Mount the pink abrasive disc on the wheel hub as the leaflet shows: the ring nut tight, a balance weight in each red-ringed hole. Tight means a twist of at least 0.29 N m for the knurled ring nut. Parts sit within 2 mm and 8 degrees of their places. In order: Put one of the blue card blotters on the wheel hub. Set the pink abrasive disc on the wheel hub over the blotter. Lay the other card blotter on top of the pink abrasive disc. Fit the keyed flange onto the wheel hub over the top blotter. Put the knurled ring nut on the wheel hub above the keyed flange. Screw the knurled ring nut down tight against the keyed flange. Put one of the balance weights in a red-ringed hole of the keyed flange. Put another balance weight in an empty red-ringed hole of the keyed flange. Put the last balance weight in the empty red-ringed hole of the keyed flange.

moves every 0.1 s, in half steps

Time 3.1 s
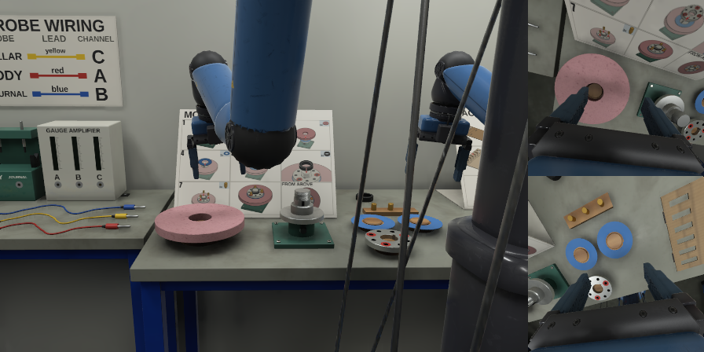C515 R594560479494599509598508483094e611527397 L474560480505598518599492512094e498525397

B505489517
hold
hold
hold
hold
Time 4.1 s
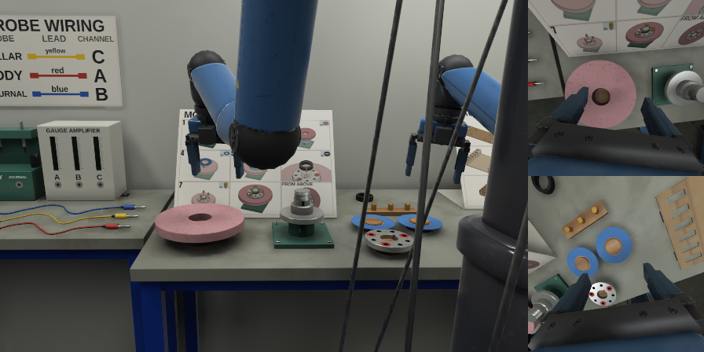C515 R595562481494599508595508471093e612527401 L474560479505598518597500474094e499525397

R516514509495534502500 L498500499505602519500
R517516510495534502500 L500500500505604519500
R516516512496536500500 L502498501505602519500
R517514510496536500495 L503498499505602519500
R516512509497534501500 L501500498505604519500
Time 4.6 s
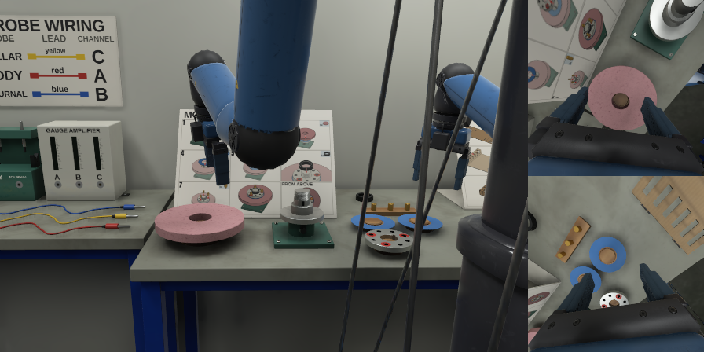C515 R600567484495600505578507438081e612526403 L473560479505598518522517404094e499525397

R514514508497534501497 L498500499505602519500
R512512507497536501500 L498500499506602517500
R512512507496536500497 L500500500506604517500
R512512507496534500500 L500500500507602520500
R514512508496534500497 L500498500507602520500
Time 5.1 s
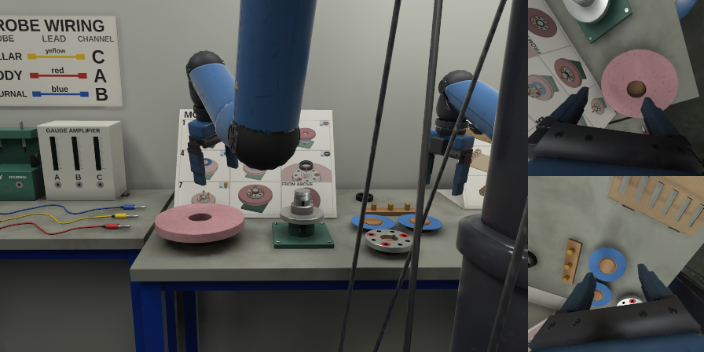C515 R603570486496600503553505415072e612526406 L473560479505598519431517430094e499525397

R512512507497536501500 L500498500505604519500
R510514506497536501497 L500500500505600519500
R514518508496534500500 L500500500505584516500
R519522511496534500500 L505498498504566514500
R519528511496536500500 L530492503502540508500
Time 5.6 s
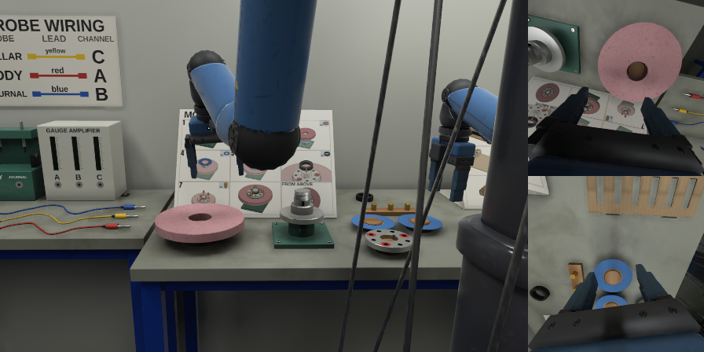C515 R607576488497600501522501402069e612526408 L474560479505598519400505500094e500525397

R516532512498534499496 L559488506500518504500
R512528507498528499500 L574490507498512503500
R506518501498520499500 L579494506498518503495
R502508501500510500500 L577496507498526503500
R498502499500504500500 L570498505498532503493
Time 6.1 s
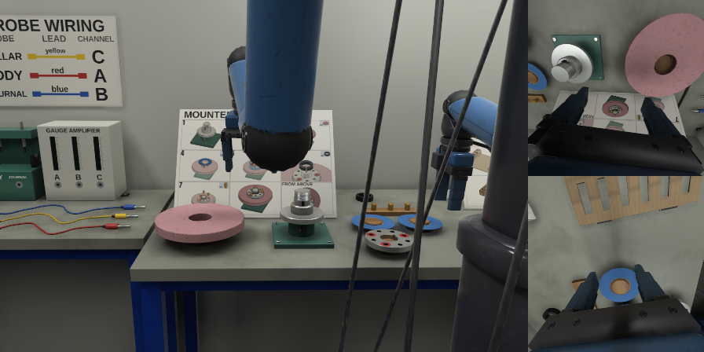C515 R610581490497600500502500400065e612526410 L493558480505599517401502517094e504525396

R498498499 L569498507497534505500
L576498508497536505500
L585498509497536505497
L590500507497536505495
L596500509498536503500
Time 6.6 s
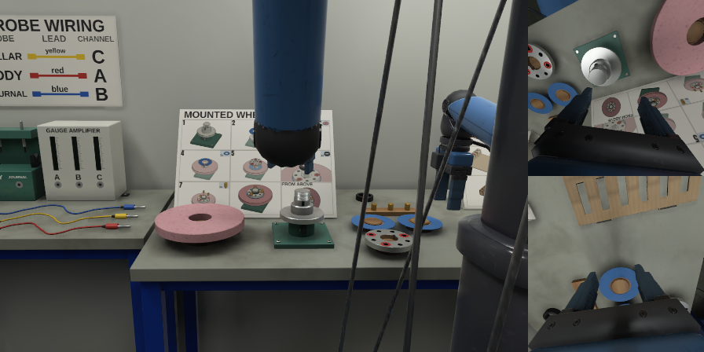C515 R609581490497600500502500400065e612526410 L517558483504599512414497551082e508524400

L601500509498536503497
L602500510498536503500
L601500509496536502497
L596504509496536502500
L592506508496536502500
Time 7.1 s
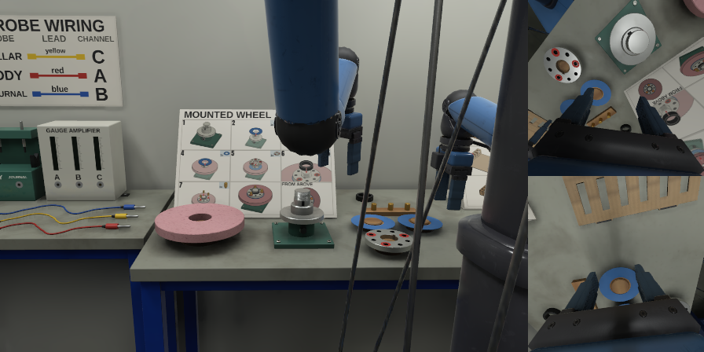C515 R609581490497600500502500400065e612526410 L544559486503600508437496578076e516522407

L587508508496536502500
L580510509497536501495
L572512506497536501500
L568514506497536501500
L570522505497534501500
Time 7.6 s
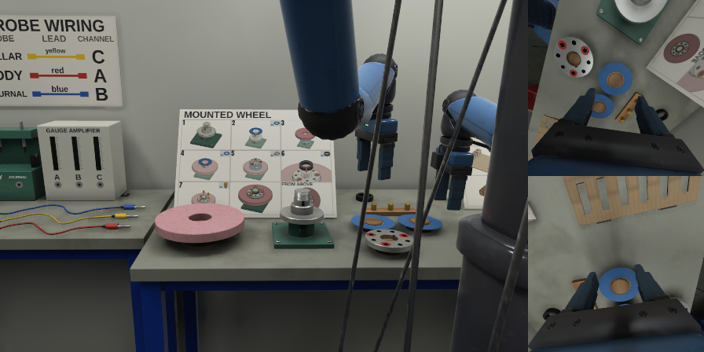C515 R609581490497600500502500400065e612526410 L565562488503600503467498594071e526517415

L574534507497532501495
L572552506497532501500
L563566506497532501500
L540568502498528499500
L515556502500520500500
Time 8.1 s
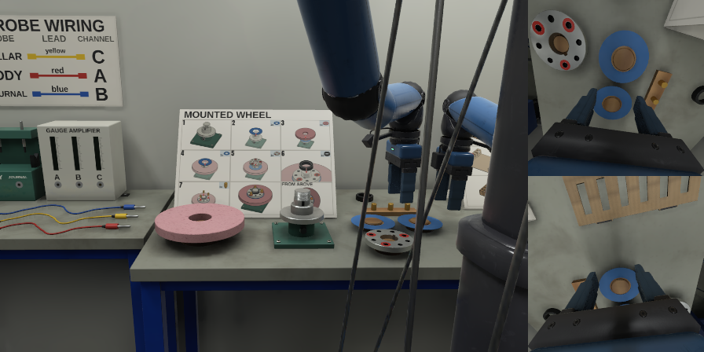C515 R610581490497600500502500400065e612526410 L581578489502600499495501600066e535510423

L502532501500512500500
L498510499501504498500
L498500499
hold
hold
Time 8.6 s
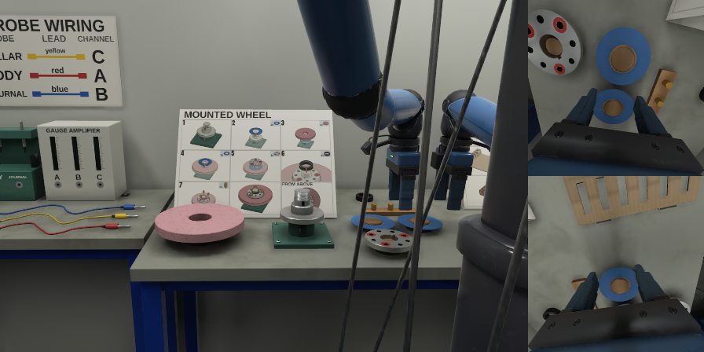C515 R609581490497600500502500400065e612526410 L581581489502600500498500600066e536510423

hold
R497490501 L496490502
R496488500 L492488502
R496522500 L493522501
R498560499 L498560499
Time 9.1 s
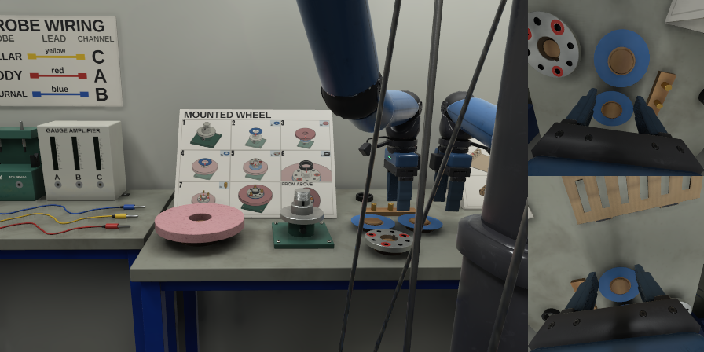C515 R609584490497600500502500400065e612526410 L580584489502600500498500600066e536510423

R500562500 L500562500
R502544501 L502544501
R499524502 L502526501
R498512499 L502512501
R496504500 L504504498
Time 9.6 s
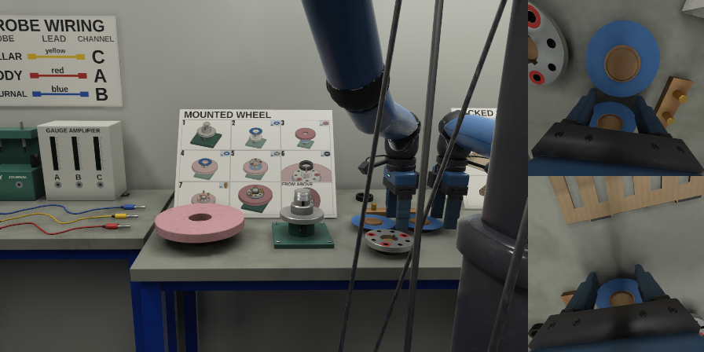C515 R609593490497600500502500400065e612526411 L580593490502600500498500600066e538507427

R492500498 L506500497
R489498499 L509498500
R491500500 L509498500
L509498500
R493500501 L509498500501500498500
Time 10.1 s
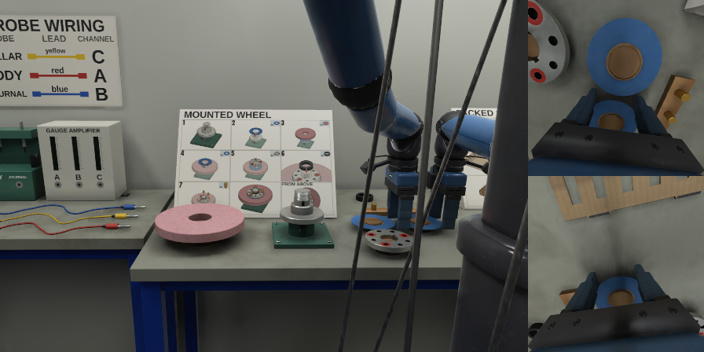C515 R608593490498600500502500400065e612526411 L581593489501600500498500600066e539506427

hold
hold
R493486501 L509486500
R493470501501498503500 L509468500
R490448501501496503500 L505446498500496496500
R484432500501492503500 L500430496500494496500
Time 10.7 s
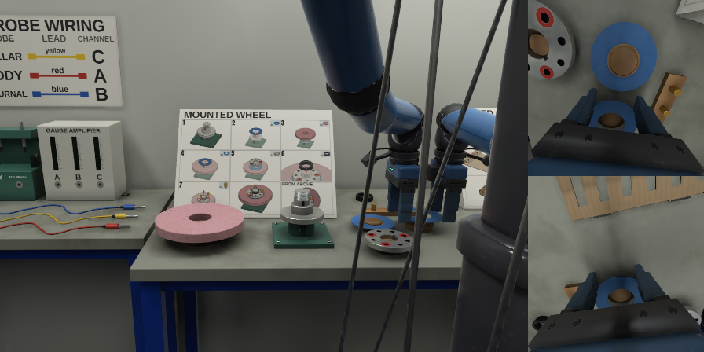C515 R607587490498600500503500400065e612526410 L581587489501600500496500600066e537508425

R471426498499490502500 L486424492499492497500
R455426495499490502500 L472424489499490497500
R439436493500488504500 L456434484499490497500
R427448491500488504500 L445446483499490497500
R419460489498488503500 L435460481499488497500
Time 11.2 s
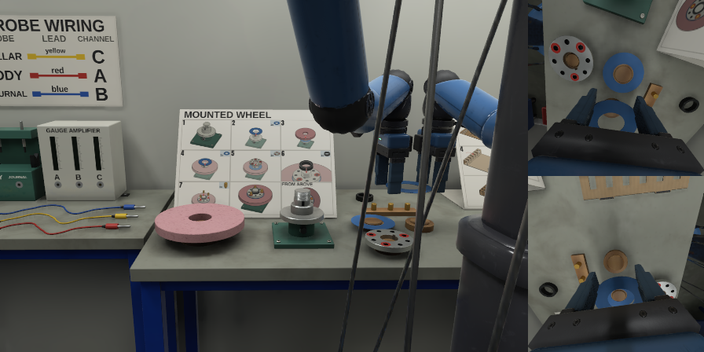C515 R596569489499600500512500401066e610526412 L570569486501600500487500599067e529515417

R413470487498488503500 L429470478500488496500
R409480485500488504500 L427478479499490497500
R408486484500488504500 L425484478501490498500
R408492484498490503500 L424490480501490498500
R406496483498490503500 L424496480501492498500
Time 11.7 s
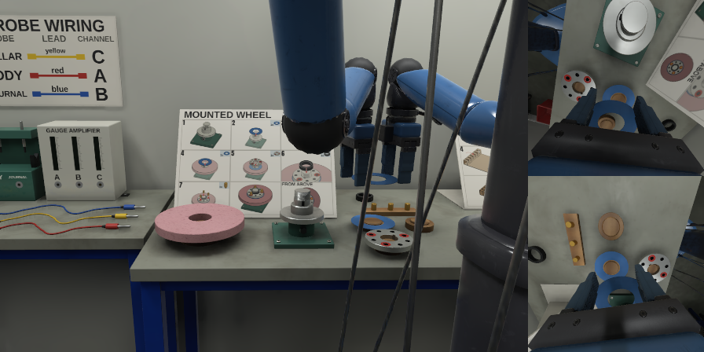C515 R574564485499600500522500402066e606525415 L548564480501600500477500597067e518521407

R406498483500490504500 L424498480501492498500
R406498483500490504500 L424498480501492498500
R408498484498488503500 L424498480499490497500
R408498484498488503500 L424500480499490497500
R406500483500488504500 L424500480501490498500
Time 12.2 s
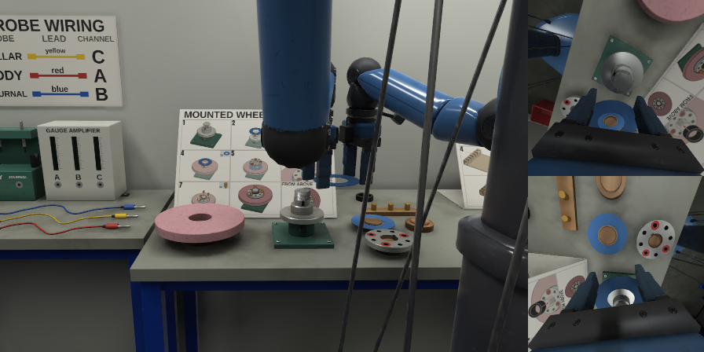C515 R551564482499600499531499405066e598523420 L526564474501600500468500595067e510525398

R408502484500490504500 L426500481501490498500
R419502484500492504500 L435502484
R434502486 L451504488501498498500
R459502491 L475502495
L496500500
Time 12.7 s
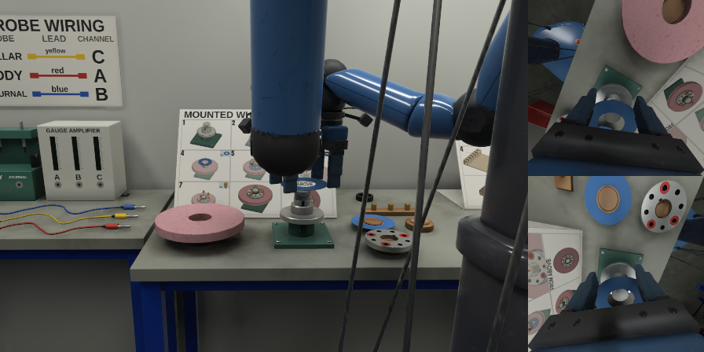C515 R534565479499600499536500407066e590521424 L509565469501600500464500593067e507526392

hold
hold
R492520498 L507520504
R490540497 L505540503
R490546497 L505544503
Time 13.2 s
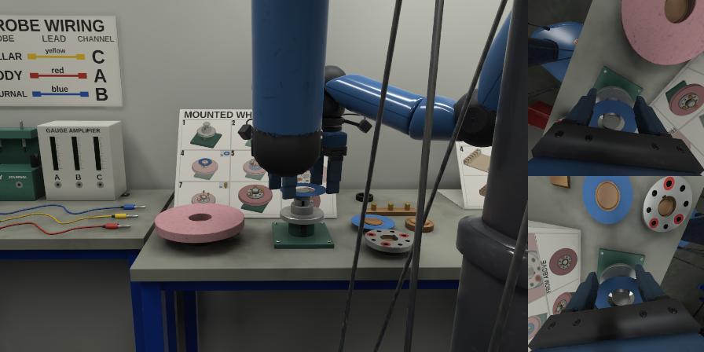C515 R534569479499600499536500407066e590521423 L509569470501600500464500593067e507526391

R492540498 L505540503
R493534496 L508534502
R493528496 L508526502
R493524496 L508522502
R495520497 L506520501
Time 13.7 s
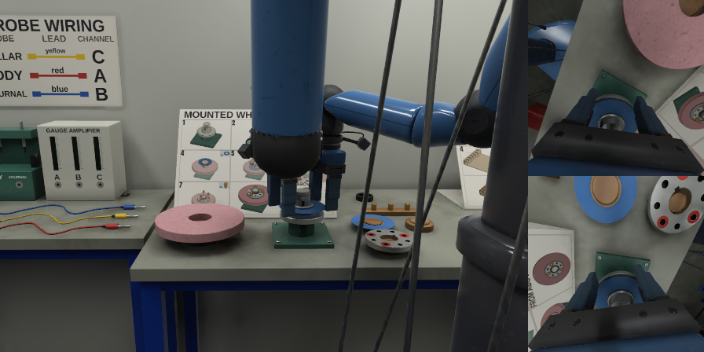C515 R533579479499600499536500407066e590521423 L509579469501600500464500593067e507526390

R497512498 L503512502
R500504500499500502508 L500504500502500497507
R503500502 L497500498
R506498501 L497498498
L497498498
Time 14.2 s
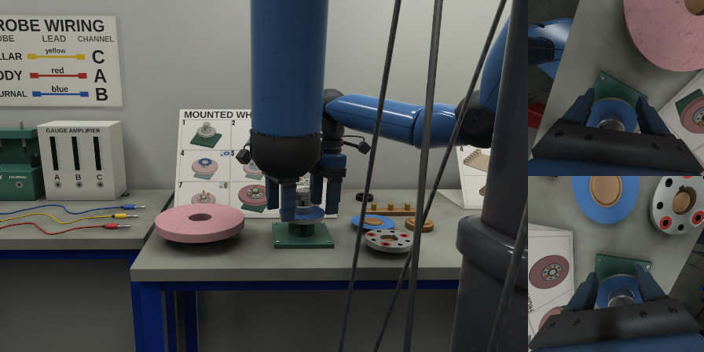C515 R534580479498600499536500407065e591521423 L508580469502600501464500593074e507526389

hold
hold
L500500500
hold
R500500500
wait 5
R498498499 L498500499
hold
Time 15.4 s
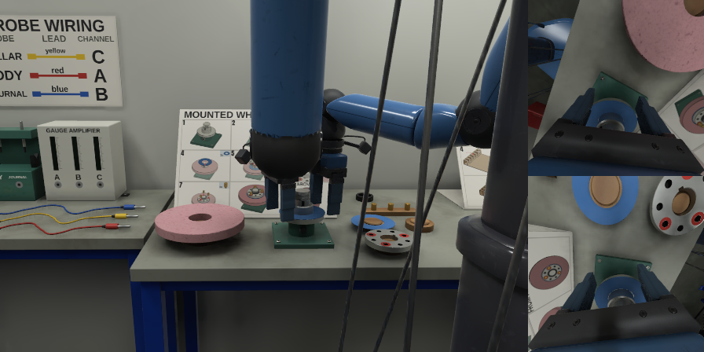C515 R534580479498600499536500407074e591521423 L508580469502600501464500593074e507526389

hold
hold
R503484499500502500500 L498482499500502500500
R501466498501504503503 L493464501501506498503
R490448497500510504500 L473448503500512496500
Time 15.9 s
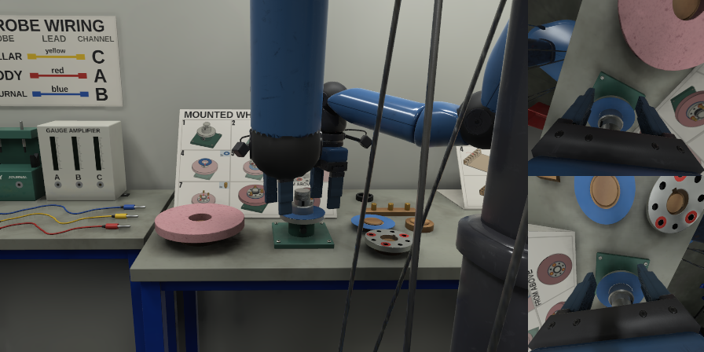C515 R534575479496600499534500406074e592521422 L507575469503600501467500594074e507526389

R478440494498516503506 L450440504500516496506
R461448492497520505500 L428448505501520494500
R450464490497522505503 L413464508501522494503
R441478490499522506500 L405478510501522494500
R435486489499522506500 L402488511500522496500
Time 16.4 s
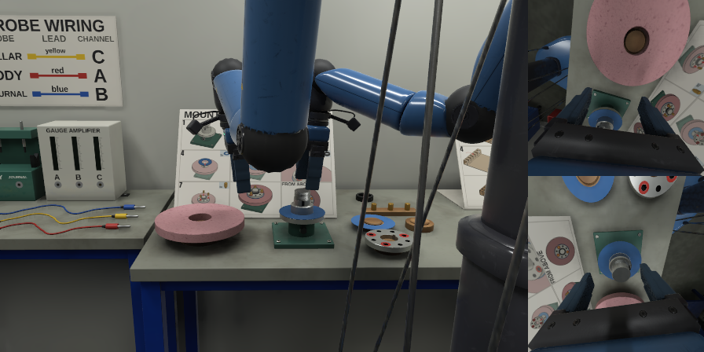C515 R522564476491600499514500401083e586519424 L485564471510600501486500599083e502525395

R433494488499520506500 L403494509500520496500
R433496488499518506505 L403496509500518496505
R433500485499518506500 L404500512500518496500
R431504484501520507503 L404504515500520496503
R432510482501522507500 L403510516500522496500
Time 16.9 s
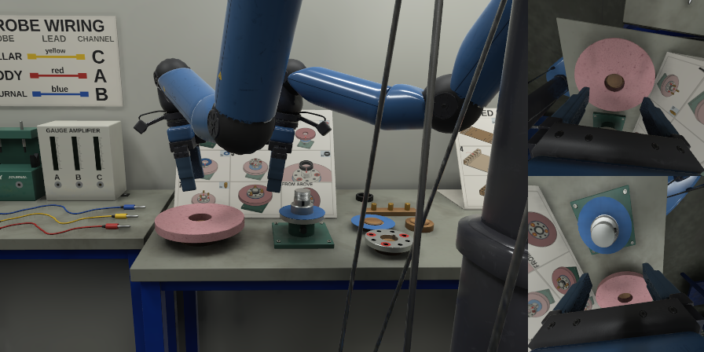C515 R505564473486599500498500400091e577515426 L461564474515599500503500600091e491521406

R436514480501522507500 L405516517500522496500
R439528477501522507500 L412528517498520495500
R445540480502520505504 L421540517500518496503
R465546485502516505500 L448546514499516497500
R486542488502510505500 L475544511498512499500
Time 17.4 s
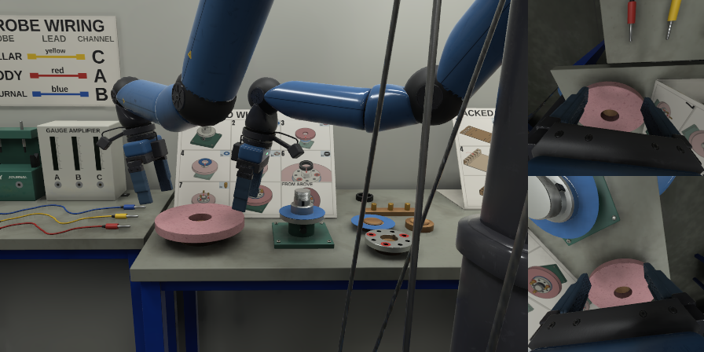C515 R489573468481598504478500402094e570512425 L439573478520598495521500598094e476512418

R500528491501506503500 L492526507500506500500
L501506503
hold
hold
hold
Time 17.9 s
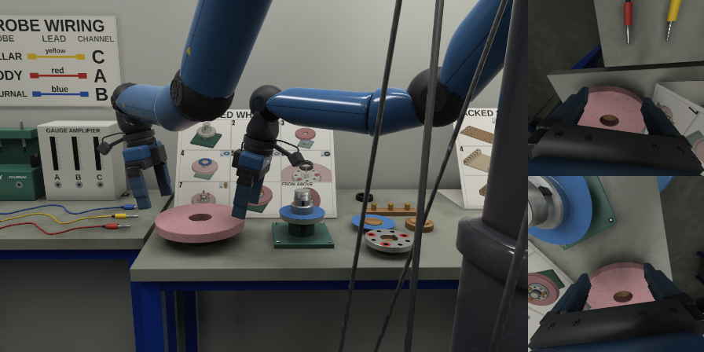C515 R489577466480598505476500403094e570513424 L438577479520598495524500597094e475510420

hold
R501520507500492500500 L497520494500492500500
R501540514500486500500 L496540486500486500500
R500544512500488500500 L498546487500488500500
R501542507500492500500 L498542495502492501500
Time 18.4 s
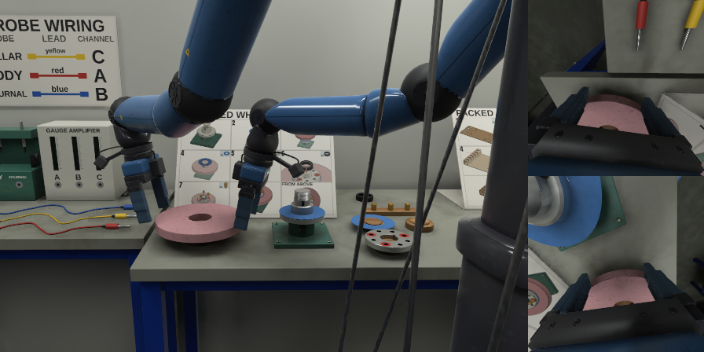C515 R489585469480598503484500401094e569511427 L437585477521598496516500599094e475511419

R501540503 L499540497
R502536501 L499536497
R500524500 L500524500
R500512500500500500493 L500512500500500500493
R497504498 L504504500
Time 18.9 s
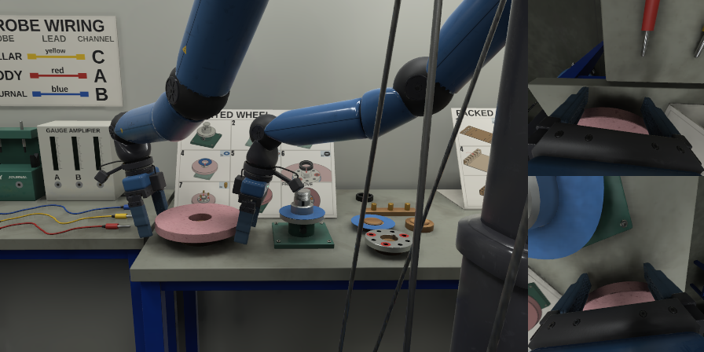C515 R489592469480598503485500401094e566509429 L437592477521598497515500599094e473510420

R494500499500500500486 L508500498500500500486
R490498501 L510500499
R492500502 L510500499
R495498502
R495498502
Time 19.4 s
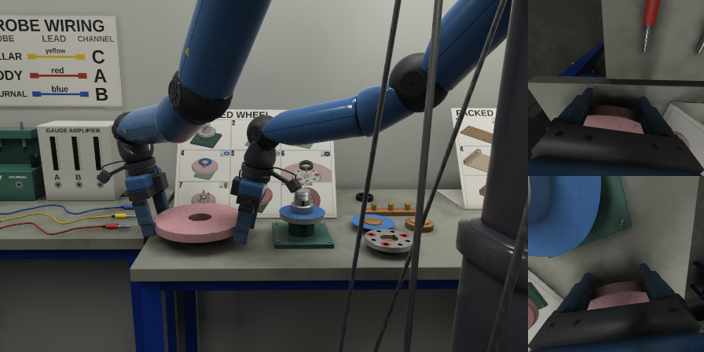C515 R488592469481598502485499401082e564507429 L438592477520598497515500599080e475511419

hold
hold
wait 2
R492482502 L508486498
R492466502 L508470498
R489442503 L507448499
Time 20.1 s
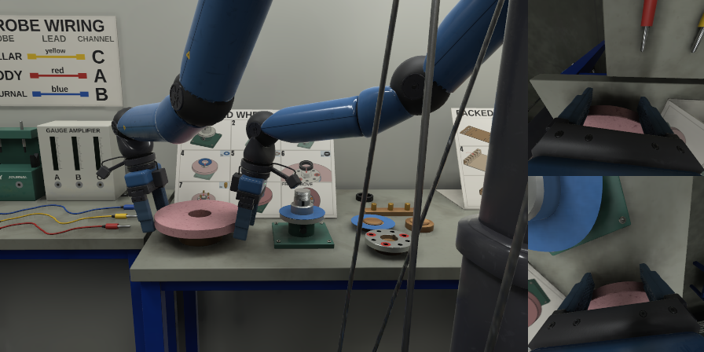C515 R488589469481598502485499401081e565508429 L438588477520598497515500599080e476512418

R492422502 L508430498
R493410501 L509416496
R495408502 L512414495
R508416507502494505500 L525422493499496497500
R525430512502488505500 L541436489499490497500
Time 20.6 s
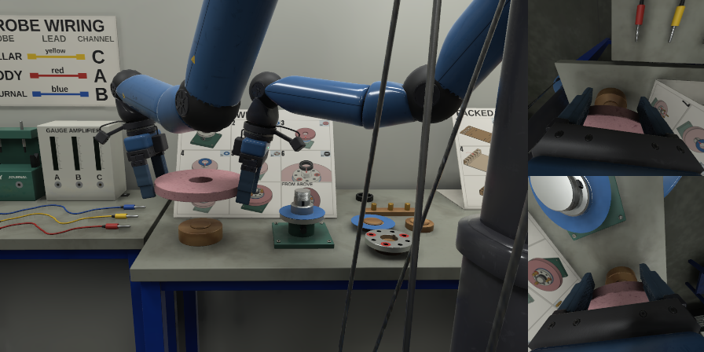C515 R491569470481598502488500401081e569511427 L440568476519598498512500599080e478514415

R547454518501482503500 L562460484499482497500
R563474522501476503500 L579482478499478497500
R571488524500472504500 L589492477499474497500
R571490524500472504500 L592494476500474496500
R568490522500474504500 L591496478502474497500
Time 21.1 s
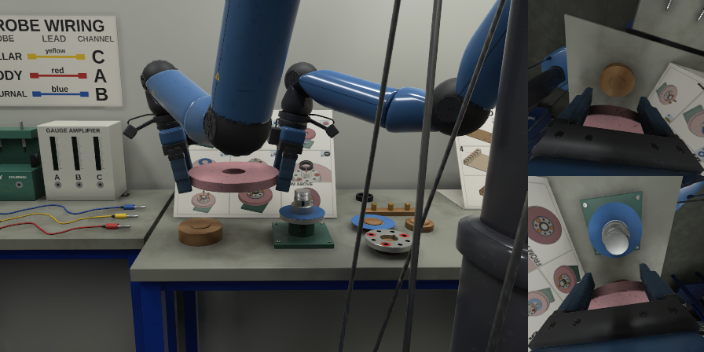C515 R510565476481598497511499401081e581517427 L460565471519598502488500599080e490521405

R566492521502474504500 L591496478502474497500
R563492522501474503500 L590494480500476496500
R562492521500474504500 L591494481500476496500
R560492520500474504500 L591496481502476497500
R559492517501474503500 L591496481502476497500
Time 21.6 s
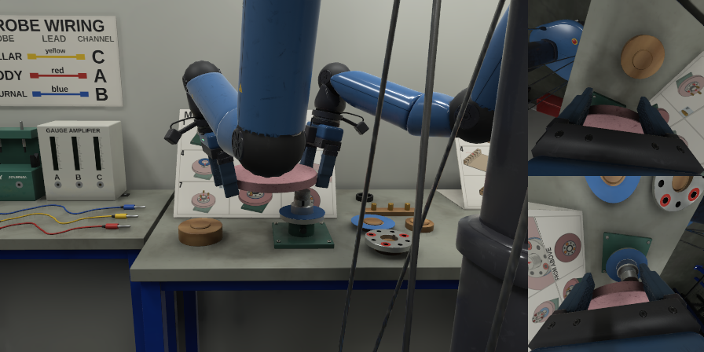C515 R529565483482598493536500407081e590520427 L482565465518598507464500593080e501526391

R557492516501474503500 L590494482502476497500
R554494514499476502500 L587496485502478497500
R541502512499480502500 L572502490502482497500
R527508506498486503500 L554506494504488498500
R512504500 L531502499
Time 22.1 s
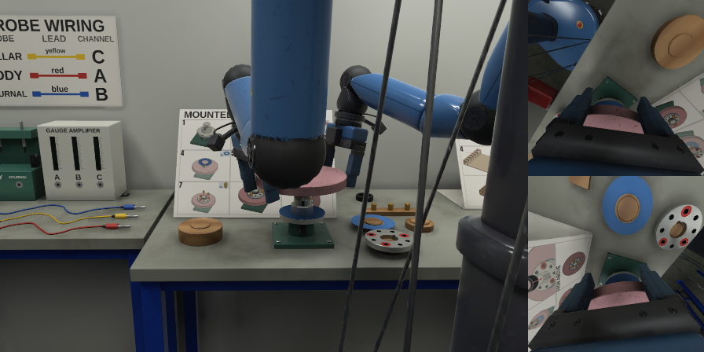C515 R542567487483598489552500414081e595521427 L499567461516598510448500585080e507527380

R498498496499498502500
R493494496 L507494504
hold
hold
R495512493 L508512502
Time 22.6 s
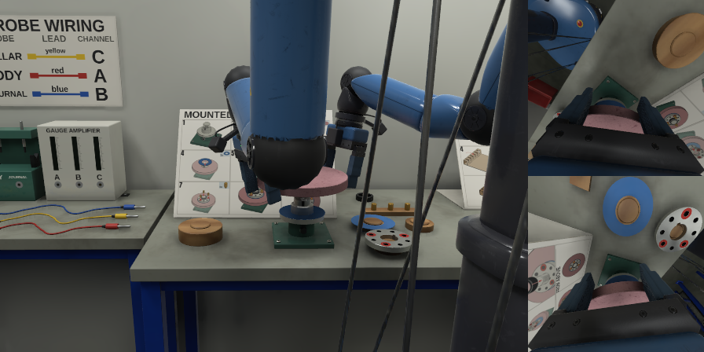C515 R542568488483598490552500415081e595521427 L499568461516598510447500585080e507527379

R495532493 L509532500
R495540493 L509540500502502497500
R492536493 L507536504
R491524495 L507524504
R491514495 L507514504
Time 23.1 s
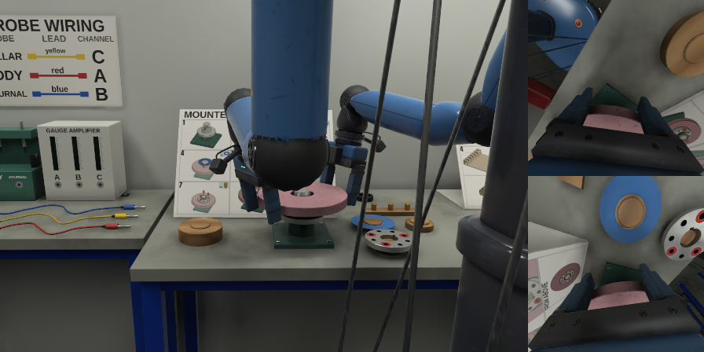C515 R543578487484598489552499415081e596521426 L499578461517598509448501585080e507527377

R494512494 L507510504
R494514494 L508512502
R494514494 L507514504
R491514495 L507514504
R491510495 L507510504
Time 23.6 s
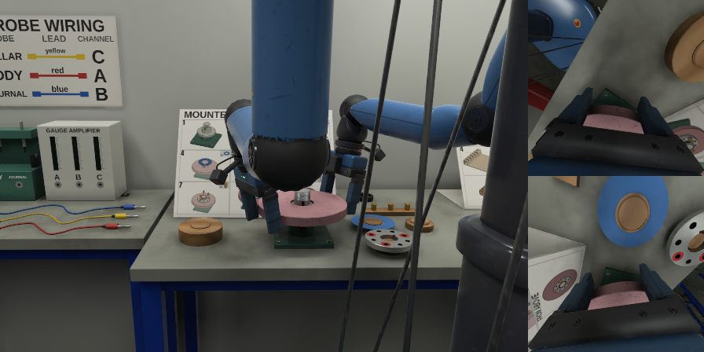C515 R543584487483598489552499415081e596521426 L499584461517598509448501585080e507527377

R493506496 L507506504
R496502495 L505504503
R497502498 L502506501
hold
hold
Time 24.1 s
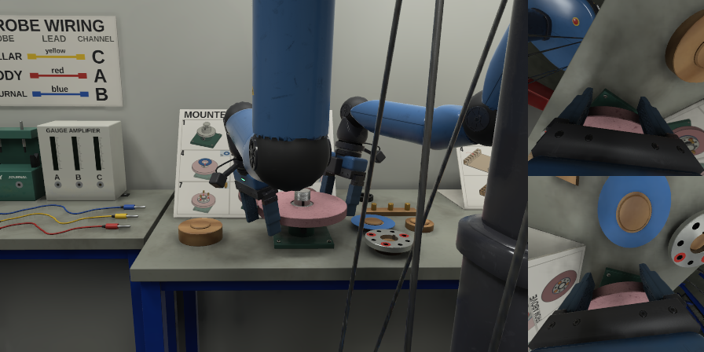C515 R543584487483598489552500415080e596521427 L499584461517598511448500585080e507526377

hold
R499502497500500500512 L503500499500500500512
hold
hold
hold
hold
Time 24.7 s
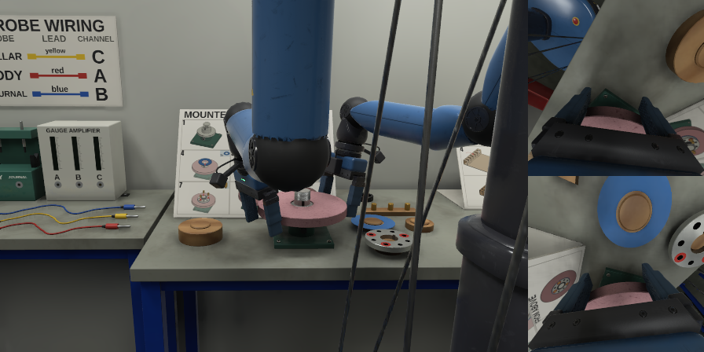C515 R542584487483598489552500415092e596521427 L500584461517598511448500585092e507527377

hold
R500496500 L498498499
R505490503 L493490496
R510482506 L490480494
R507468504 L493468496
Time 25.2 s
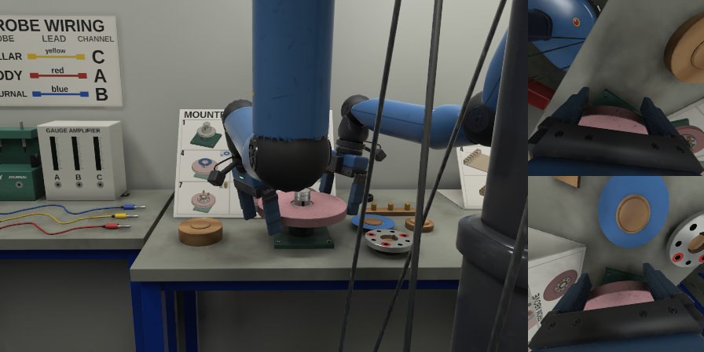C515 R543582488483598489552500415092e596521426 L498582460517598511448500585092e507527376

R503452502 L498454499
R503434502 L502434501
R508424502500502500495 L510424506500502500496
R530440501502508497500 L540440523498508503500
R553466500504514493490 L571464540496514507490
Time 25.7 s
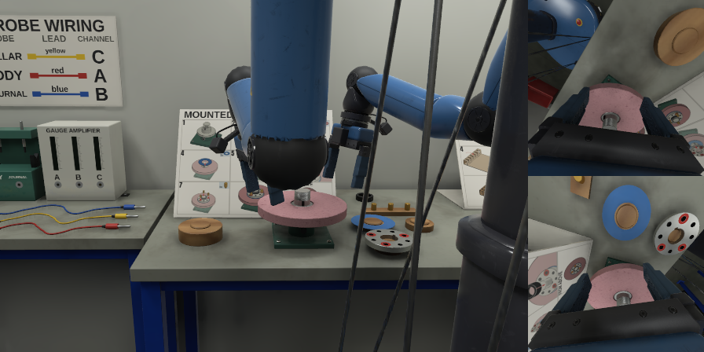C515 R547566488483598491550500413092e597522426 L502566462516598510450499587088e507527380

R564486502502518492500 L590484549495518509500
R566496505502518492491 L595494552495518509495
R568498506503518490500 L598498551496518507500
R565500507503518490495 L597498548496518507494
R562498508503518490500 L596498545498518508500
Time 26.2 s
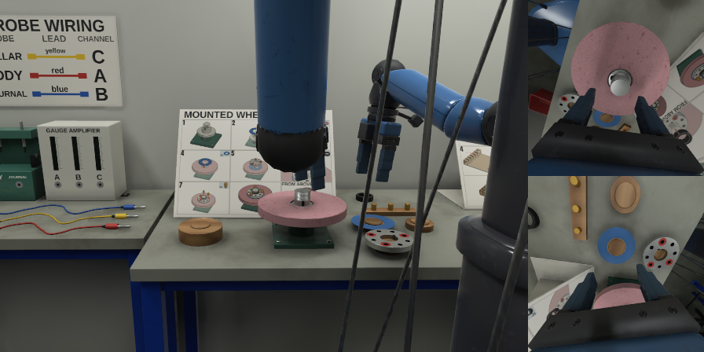C515 R563564489489599496536500407071e603524421 L525564475510599504464500593071e510525397

R561500507503518490494 L597500544498518508494
R557506509503518490500 L596506541498520508500
R552520509501516489500 L588518539498518508500
R535556506501510494500 L557554525500510504500
R516588504501504498500 L524588511500504500500
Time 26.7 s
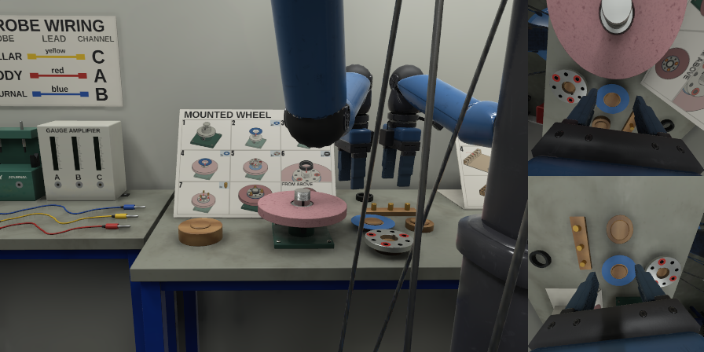C515 R579570492497600499520500402065e606525418 L551570486502600500480500598065e520519412

R504586500 L503588502
R499566497 L498566499
R498536499 L497536498
hold
hold
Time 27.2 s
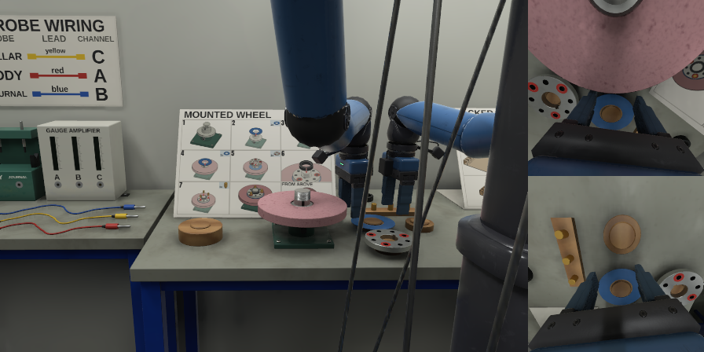C515 R579585492497600499520500402065e607525417 L551585486502600500481500598065e520519412

L500500500
R499502497 L500504500
R499518497 L500518500
R502532497 L501530498
R504532498 L501532498
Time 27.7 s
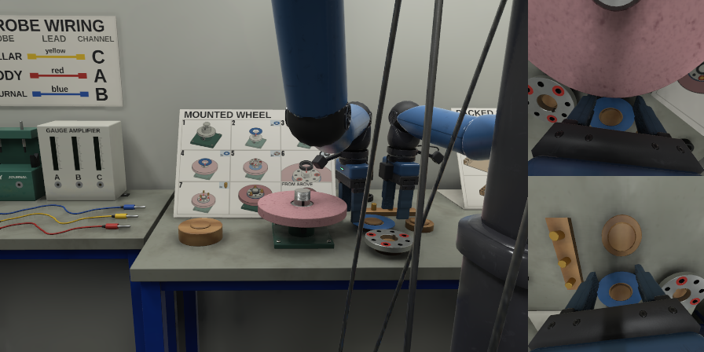C515 R579588492497600499520500402065e607525417 L552588486502600500481500598065e520519413

R501524498 L500524500
R500516500 L500516500
R499508502 L500510500
R496504500 L504504500
R492500498 L509500500
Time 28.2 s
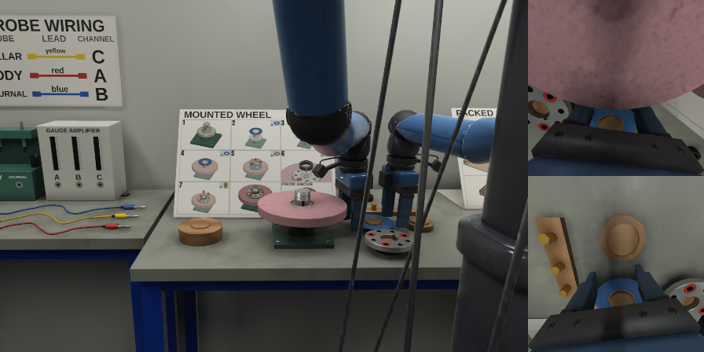C515 R579593492497600499520500402065e607525417 L552593486502600500481500598065e521519414

R490500497 L509498500
R490500497 L508500502
R493500496498500499500
R492500498500500500497
R492500498499500502509 L507498504
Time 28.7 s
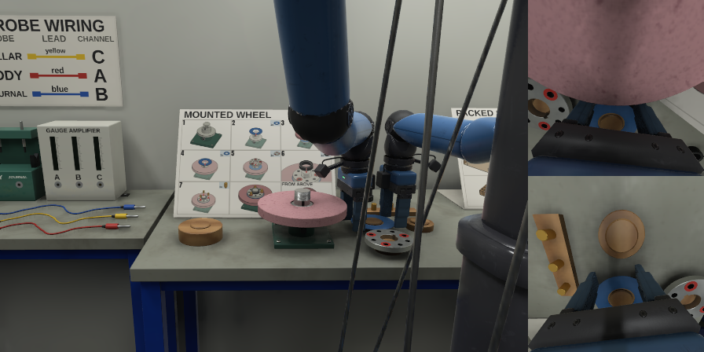C515 R578593491499600500519500402066e606525417 L553593486501600500481500598065e521518414

hold
hold
R494500499499500502490
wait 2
R494484499 L508484502
R494466499498498503500 L508464502502498497500
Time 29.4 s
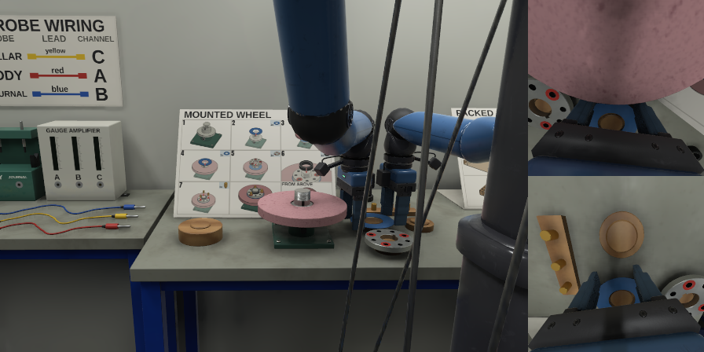C515 R579590492499600500519500402059e606525417 L552591486501600500481500598066e521518414

R489442499500496504506 L511440504502496497500
R490444497 L511442501502496497500
R491470495498498503500 L511466501
hold
hold
